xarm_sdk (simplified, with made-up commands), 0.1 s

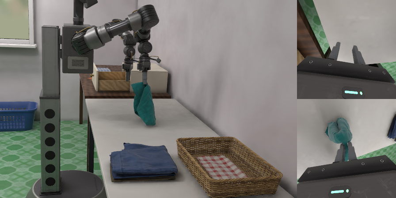R 439 -198 259, 0 -24 -97, -1 -97 24, 11. L 426 285 180, 0 -1 -100, -35 -94 1, 39. Base. Camera -23 -2166 666, 24 94 -24, 97 -23 6
right.set_servo_cartesian([439.5, -198.3, 258.7, 166.4, 0.0, -0.4])
right.set_gripper_position(88)
left.set_servo_cartesian([425.6, 285.1, 180.3, 179.7, -0.2, -20.7])
left.set_gripper_position(301)
base.move(0.0, 0.0, 0.0)

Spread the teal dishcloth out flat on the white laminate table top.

right.set_servo_cartesian([438.5, -210.8, 245.7, 168.9, -0.1, -0.4])
right.set_gripper_position(63)
left.set_servo_cartesian([425.7, 284.5, 180.4, 179.7, -0.2, -20.6])
